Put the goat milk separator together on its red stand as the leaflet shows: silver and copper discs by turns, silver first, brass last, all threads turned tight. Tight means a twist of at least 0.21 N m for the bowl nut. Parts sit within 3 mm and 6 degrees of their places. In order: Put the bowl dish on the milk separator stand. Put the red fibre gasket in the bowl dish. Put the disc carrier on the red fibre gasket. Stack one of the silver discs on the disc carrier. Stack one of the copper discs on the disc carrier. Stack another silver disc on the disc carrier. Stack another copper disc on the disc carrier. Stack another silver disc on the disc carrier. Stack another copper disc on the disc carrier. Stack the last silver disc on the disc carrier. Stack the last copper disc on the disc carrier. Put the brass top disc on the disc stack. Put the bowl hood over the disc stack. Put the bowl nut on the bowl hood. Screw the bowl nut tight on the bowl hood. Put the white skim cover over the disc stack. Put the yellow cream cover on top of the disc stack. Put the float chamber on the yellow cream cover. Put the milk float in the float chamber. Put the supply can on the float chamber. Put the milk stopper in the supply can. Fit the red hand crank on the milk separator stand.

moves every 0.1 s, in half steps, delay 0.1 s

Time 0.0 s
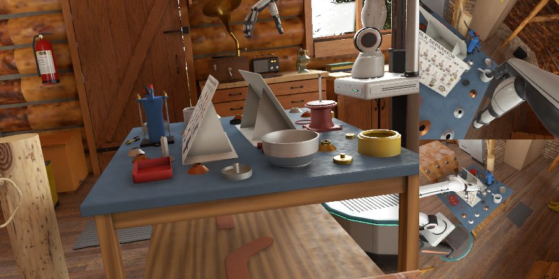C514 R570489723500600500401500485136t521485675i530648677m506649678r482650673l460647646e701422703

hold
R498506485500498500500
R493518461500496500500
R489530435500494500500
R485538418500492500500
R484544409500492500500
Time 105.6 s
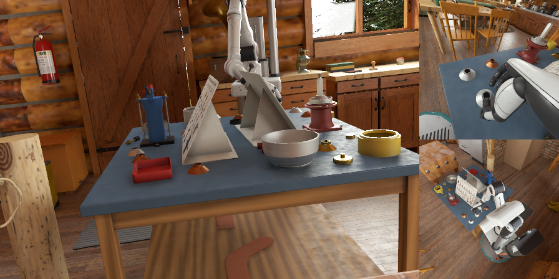C514 R574584728528591529570501428022t524535655i524594657m509562605r485557594l470555584e544437780

Rt500504500
hold
hold
Rt500501500
R500500502
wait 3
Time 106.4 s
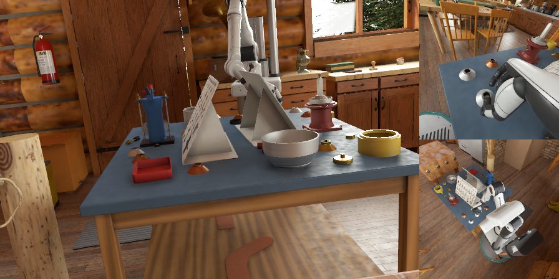C514 R574584728528591529570501428017t524539655i524594656m509562606r485557594l469555585e544437780

R502512502
R502526502
R500528502
R498520502
hold
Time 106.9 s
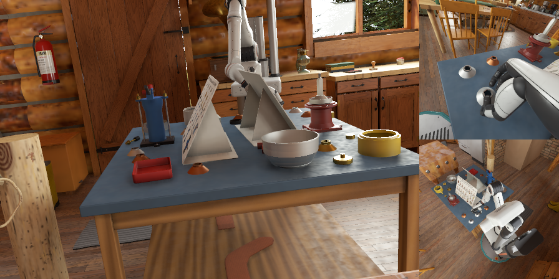C514 R574590729528591529570501429017t524539655i524594656m509562606r485557594l469555585e543441775

hold
R500498502
Rt500502500i500497500
Rt500504500i500495500
Rt500499500
Ri501495500
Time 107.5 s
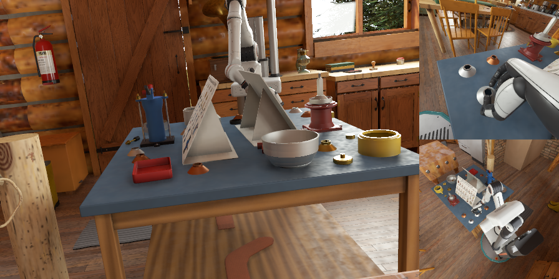C514 R574590729528591529570501428014t524541655i524592657m509562606r485557594l469555585e543441775

Ri501495500
Ri500495500
Ri500495500
Ri500498500
Rt501505499i501498499m500500499r500500499l501500499
Rt501507499i501497498m500500496r500500496l501501497
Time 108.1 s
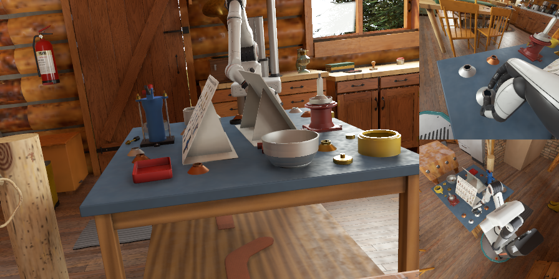C514 R574590729528591529570501428013t524539655i526585657m509562605r485557594l469555585e543441775

Rm500499495l501501496
Rt500506498i500496498m500500495r500500496l501501496
Rt500507498i500495498m500500495r500500496l500501497
Ri501494498m500500496r500501496l500501497
Rt501508497i501494497m500500496r500501496l500501497
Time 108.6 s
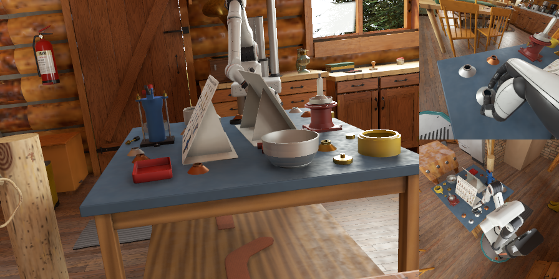C514 R574590729528591529570501428012t524540655i525585657m509561598r486557588l469557579e543441776

R500498500i501493497m500500496r500501496l501501497
R500484502m500500496r500501496l501501497
R500464498t501507498i501495498m500501496r500501496l500501497
R506444479500504500500t501505498i501496498r500501497
R515432457500508500500m500501500r500502500
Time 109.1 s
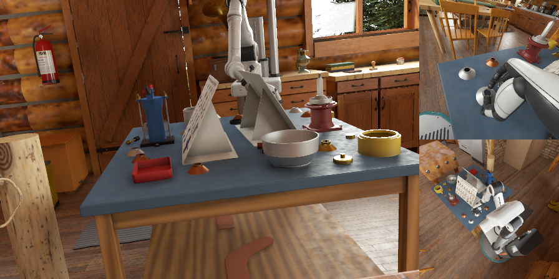C514 R575583727529592528569501427012t524540655i525585657m509562591r486559581l469559574e545437780

R523430434500512500500t500505498l501499501
R528432420500516498500t500506498i501495498r499501500
R530434416500518498500m500501499r499501499l501500499
R528434416500518500500t501507497i501494497m500501498r500501498
R528436418498518500500t501508497i501493497r500501498l500501499
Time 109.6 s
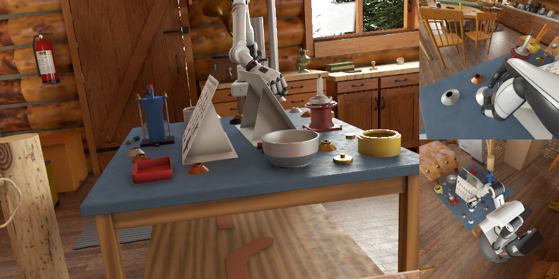C514 R582565705532591525558502418012t524541655i526585657m509564591r486561581l469559573e551433784

R528434416498518498500
R528434416498518498500m500500499
R528436416496518500500l500500499
R528436418496518500500
R528434418498518500500
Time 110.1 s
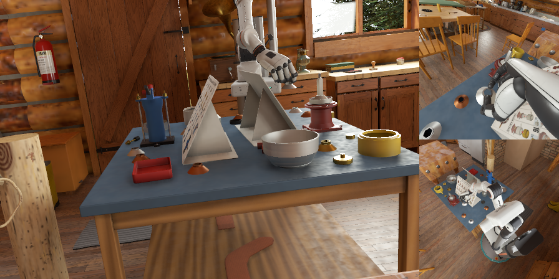C514 R589549683536591519545501411012t524541655i525585657m509564589r486561580l468559572e554434784

R528434418498518500500
R528436416496518500500
R530436416496518500500
R528440416496518500500
R529450412496520498500
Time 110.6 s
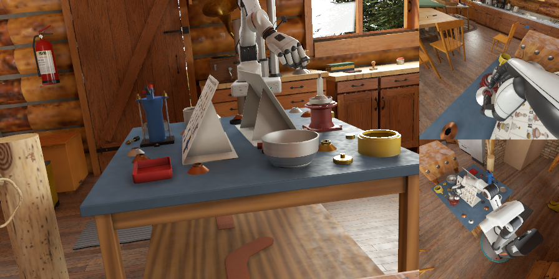C514 R598530656538592513528501404012t524541655i525585657m509564589r486561580l468559572e559438777

R531466405498520498500
R534484399498522500500
R533500401496522500500
R526510424494518500500
R516514447496514500500
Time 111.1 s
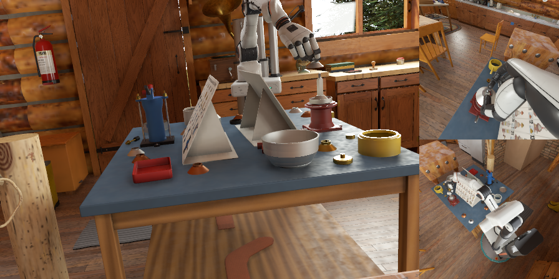C514 R606527632540592506512502401012t524541655i525585657m509564589r486561580l468559572e563449764

R510510469496508498500
R503506486
R498502496496502500500
Rt501506497i501494497
Rt500505498i500496498l501500501
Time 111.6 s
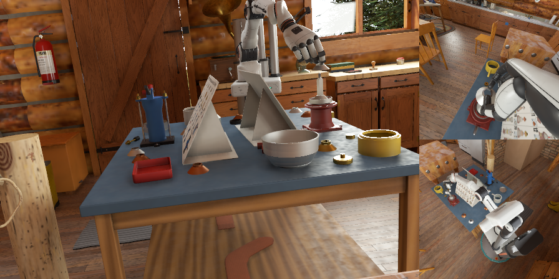C514 R608529625540592503507500400012t524541655i525585657m509564589r486561580l468559572e565456759

Rt500504498m500500503r500499502l501499502
Rt500504499m500499504r500499503l501499503
Ri501496498m500499504r500499503l501499503
Rr500499502
hold
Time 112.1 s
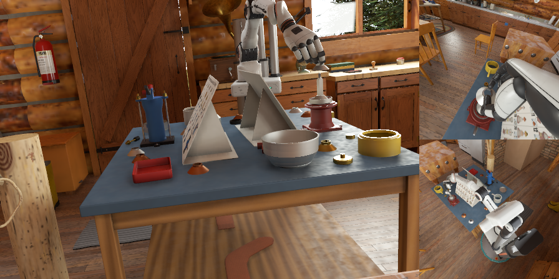C514 R608529625540592502507500400012t524541655i525585657m509563594r486560583l469558575e565456759

hold
hold
hold
R498496502
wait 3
R494514502498502500500
R492534503494504500500
R494548502496504500500m500500501l501500501
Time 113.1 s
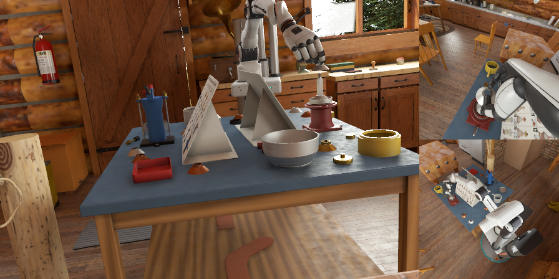C514 R607530625540592502506499400012t524541655i525585657m509563594r486559584l469558576e565455759

R496550502
R498542502l501500500
R498532502
R498532502
R498544502
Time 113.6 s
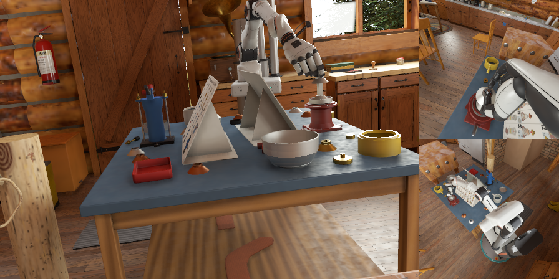C514 R607542625540592500505498400012t524541655i525585657m509563595r486559584l470558576e565457758

R498556502
R498558502
R498548502t501505498
R498530502i501495498m500500499r500500499l500500499
R498510502t501506498m500501497r500501498l500501498
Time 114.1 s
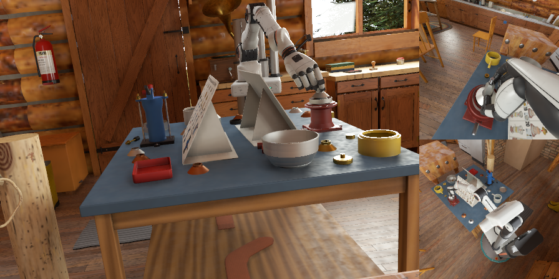C514 R607558625539592500505498400012t524541655i525585657m509563595r486559584l470558576e566463754

Rt500504498i500496498
Rm500499500r499500500l501500500
Rm500499502l501499501
Rt500503499i500497499r500500501
Rt500501500i500499500m500501499r501500500l500501500
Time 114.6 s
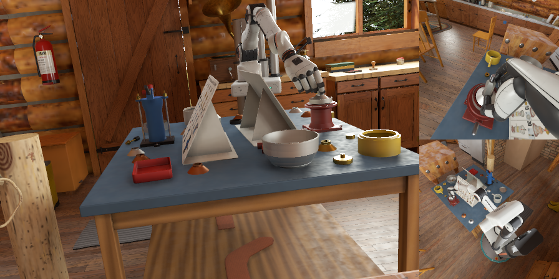C514 R607559625539592500504498400012t524541655i525585657m509562594r485559583l469558575e566463754

Rt500499500i500501500l500501499
Rt500498500i500502500r500500499
Rt500497500i500503500
Rt500498500i499506500m500499506r500499503l501498503
Rt500501500i499505499m500499508r500500505l501498505
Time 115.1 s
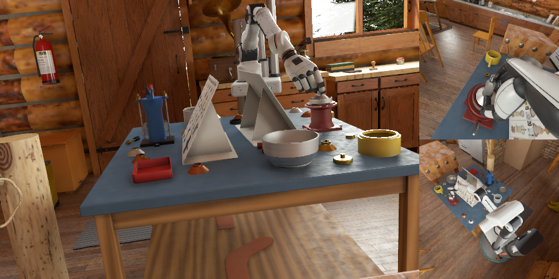C514 R607559625539592500504498400017t524538655i525589657m509563594r486559583l469558575e566463754

Rt500503500m500500508r500499506l500499505
Rm500500506r499500505l500500504
Rm500499504
Rm500500503r500500503l500500502
Rm500500502l500500502
Rr500499502
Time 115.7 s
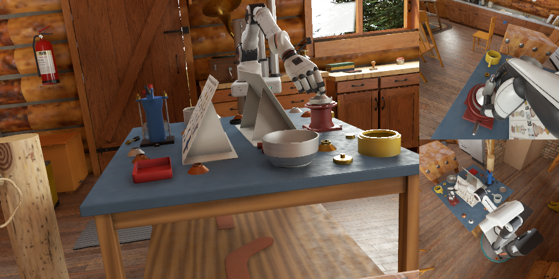C514 R607559625539592500504498400015t524541655i524593657m509562605r486558592l469557583e566463754

R498494502l501499501
R498474502r500499501l501499501
R498448502
R498420502i500499500
R498402504
R499400512500498502500r500500501
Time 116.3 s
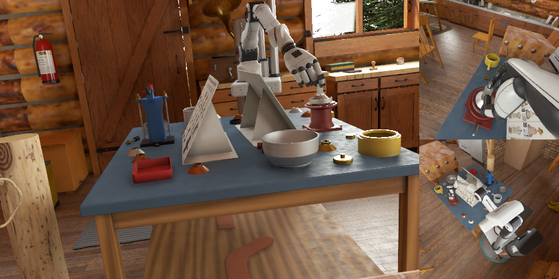C514 R607546625540592499504497400015t524541655i524592657m509562605r486557593l470556584e565457758

R500410528500496502500t500498500i500502500l500500501
R503438560500492500500
R505464590502488500500
R506484604504486500500l501500500
R508494604504484498500
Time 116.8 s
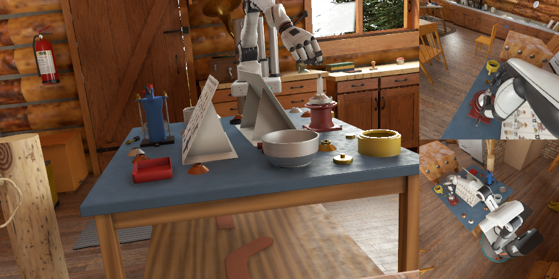C514 R607529637539592500509497400017t524539655i524594657m509562605r486557594l469555585e565445769

R506512602504484498500
R505530598504484500500
R505552588504486500500
R504570574504488500500
R503582566504490500500
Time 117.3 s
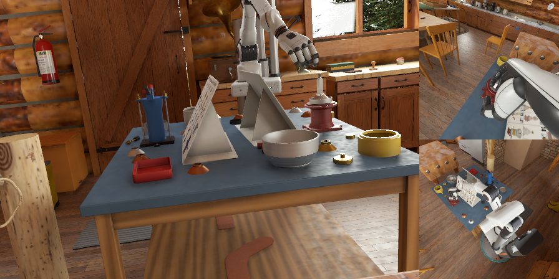C514 R610537665539592506522498402018t524539655i524594657m509562605r486557594l470556585e563433784

R505584564504490500500
R505582562504492500500
R503584562502492500500
R503584562502492498500
R503584562502492498500
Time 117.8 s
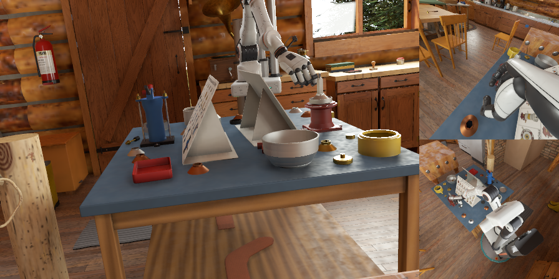C514 R611560682538592512530500405018t524539655i524594657m509562605r486557594l470556585e564435782

R503582560502492500500
R502580558502492500500
R502566548500494500500
R501548536500494500500
R500526522
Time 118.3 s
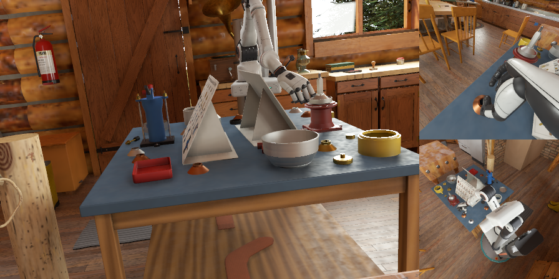C514 R612580696538591515536500407018t524539655i524594657m509562605r486557594l470555585e565439776

R499510512
R498502506
R498500504
hold
hold
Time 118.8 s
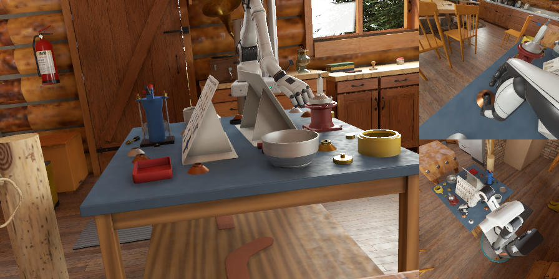C514 R612584699537591516538501407018t524539655i524594657m509562605r486557594l470555585e565440774

hold
R498512502
R496526502
R496528502
R498518502
R498508502
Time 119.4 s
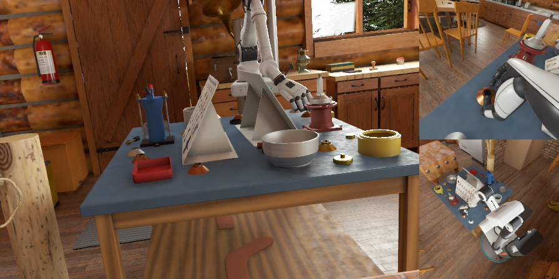C514 R612589699537591516538501407018t524539655i524594657m509562605r486557594l470555585e565443770

hold
hold
Rt500503500i500497500
Rt500506500i500495500
Ri500495500
Ri501495500
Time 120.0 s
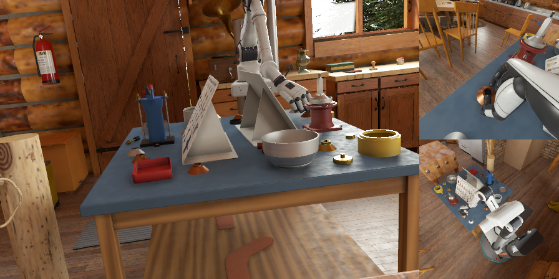C514 R612590700537591516538501407012t524543655i524591657m509562605r486557594l470555585e565444770

Rt501497500i501495500
Rt500499499i500498499r500500499
Rt500502498i500498498m500500497r500500496l500500497
Rm500499495
Rt501506498i501496499r500500496l501500496
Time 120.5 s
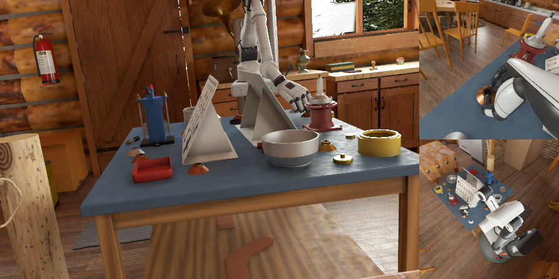C514 R612590700537591516538501407011t524542654i525588656m509562603r486557592l470556583e565444770

Ri501495499m500500495r500500496l501501496
Rm500500495r500500496
Rt500504499i500497499m500500496r500501496l501501497
Rm500501497r500501497l500501497
R498496502r499502498
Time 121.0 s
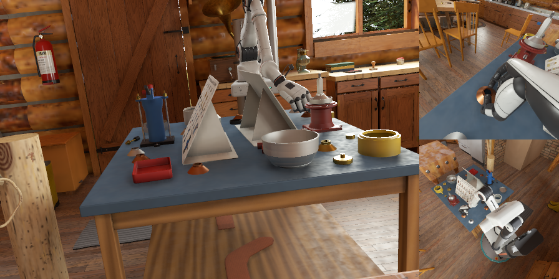C514 R612590700537591516538501407010t524542655i525587657m509561596r486558585l470557577e565444770

R498482502
R498462500
R499438486500502500500l500500501
R498420468500504500500
R496410450500506500500t501504498r500501499l501500500
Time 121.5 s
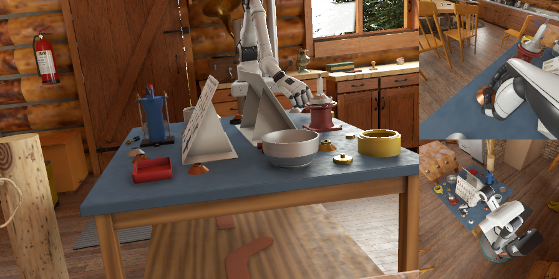C514 R612580697538591515536501407011t524543655i525588657m509562594r486559584l469558576e564438777

R493408440500508500500t501505498i501496498m500501498r500501498l501501498
R493408434500508500500t501506498i501495498m500501497r500501497l501501497
R495408434500508500500m500501497r500501497
R495410436500510500500t501507498i501494498m500501497r500501497l500501498
R495410436498510500500
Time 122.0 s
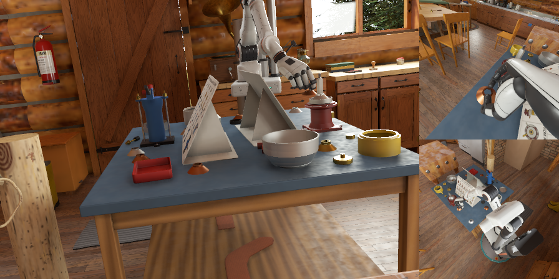C514 R611556680539591513529501404011t524543655i525588657m509564591r486560581l469559573e563434783

R495410436498508500500i501494497
R495408434498508500500
R493416430498510500500
R492426422498512500500
R493442410498512498500
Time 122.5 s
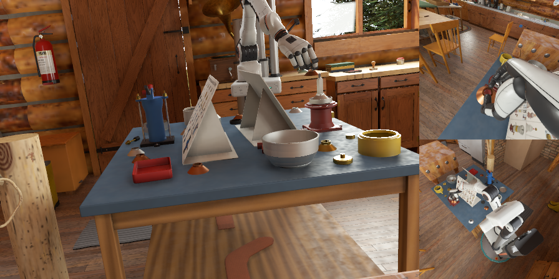C514 R609533660539592508521500402011t524543655i525588657m509564590r486561580l469560572e563436780

R493460402498514498500t501506498i501495498m500500499
R492482400498514500500t501506497i501494497
R495498402496514500500
R494510420496512498500
R496512442496510498500
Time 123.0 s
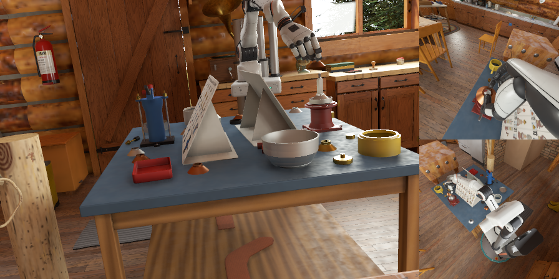C514 R607527633540592504509501400012t525543655i525588657m509564589r486561580l469560572e564450763

R498508468
R499502486
R500500496
Rt500505498i500496498
R498500502498502500500t500503499i500497499m500499502r500500501l501499501
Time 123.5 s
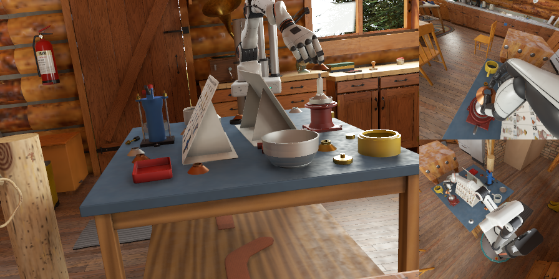C514 R607529626541591502506499400012t525543655i525588657m509564589r486561580l469560572e565454760

R498498502m500499504r500499502l501499502
Rm500499504r500499503l501499503
Rm500500503
hold
hold
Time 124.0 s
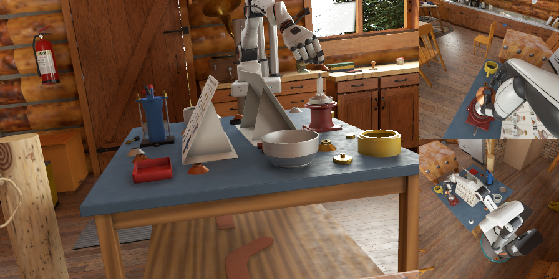C514 R607529626540591501505499400011t524543655i525588657m509563594r486559583l469558575e565454760

R498522502
R496546502498500498500
R496558502m500499501r500500501l501499501
R498548502498500498500
R498542504t501504498i501496498
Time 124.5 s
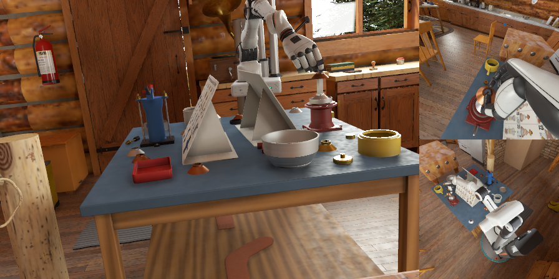C514 R607540626541591500505498400011t524543655i525588657m509562594r486559584l470557576e565456758

R498540504t501505498m500501498r499501498l500501499
R498548502t500504498m500501497r499501497l500501498
R500562502t500503499i500497499m500500499r500500499
R500558502l501500500
R498536502498500500500t501504498i501496498
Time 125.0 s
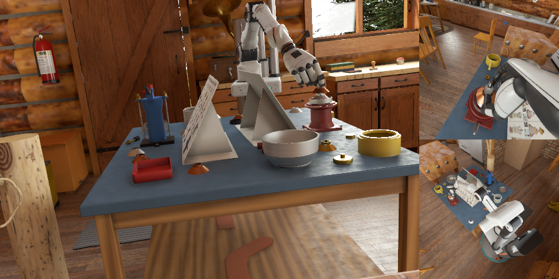C514 R607555626541591500505498400011t524543655i525588657m509563593r486560583l469558575e565461755

R498514504t501505498m500500499r500501499
Rt501504498m500501498l500500499
R498498502t500503499i500497499m500501500l501500500
Rm500500502r500499501l500500501
Rt500502499i500498499
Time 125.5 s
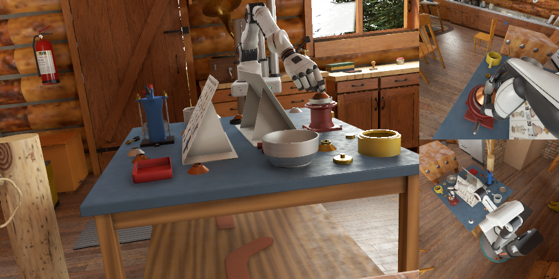C514 R607557626541591499505497400011t524543655i525588657m509563593r486560582l470558575e565461755

Rt500501500i500499500m500500499r499500500l500499500
Rt500499500i500501500r500501499l500500499
Rt500498500i500502500
Rt500497500i500503500
Rt500499500i500503500m500499506r500499503l501498503
Rm500500508l501498506
